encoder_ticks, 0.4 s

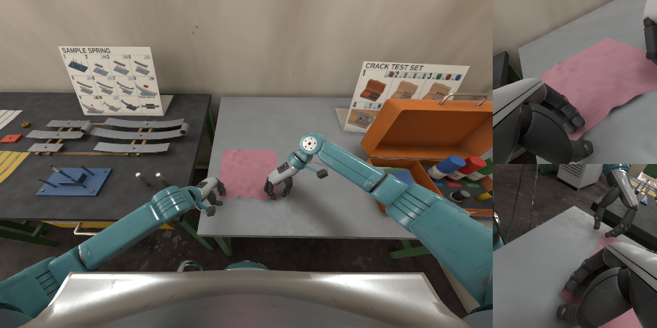R joints 47 30 -58 82 86 -81 -51, 386 -120 839, -30 -9 -95, -9 99 -7, 20, tips 15 29 124, 21 64 125, 4 64 125. L joints 13 37 -47 122 12 -61 60, 375 92 839, -3 -34 -94, -99 10 0, 21, tips 15 -29 124, 21 -64 126, 4 -65 125. Torso joints 352. Base. Head 0 54. Camera 126 0 1398, 58 0 -81, 0 -100 0
2584,2391,1389,2986,3031,1129,1467,20,15,29,124,21,64,125,4,64,125,2200,2466,1514,3438,2185,1359,2728,21,15,-29,124,21,-64,126,4,-65,125,352,0,0,2048,2049,2666

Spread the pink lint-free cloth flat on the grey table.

2575,2412,1375,3024,3035,1147,1485,21,14,29,124,21,64,126,4,66,127,2179,2472,1512,3457,2169,1354,2736,20,15,-29,124,21,-64,125,4,-64,126,352,0,0,2048,2049,2666
